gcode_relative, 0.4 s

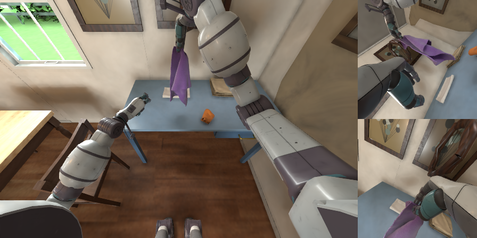R 749 -3 1322, 17 14 -98, 99 1 17, 2, tips 26 50 152, 29 74 155, 6 71 154. L 653 211 1032, 81 -10 -58, -44 57 -70, 44, tips 21 -26 153, 30 -90 155, 6 -90 155. Base. Head 0 50. Camera 104 0 1544, 64 0 -77, 0 -100 0

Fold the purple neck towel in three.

T1 G91 G1 X-0.7 Y0.3 Z10.7 A0.0 B-0.5 C0.0 S0.0
T2 G91 G1 X4.0 Y-21.8 Z1.0 A8.6 B-13.7 C0.8 S43.7
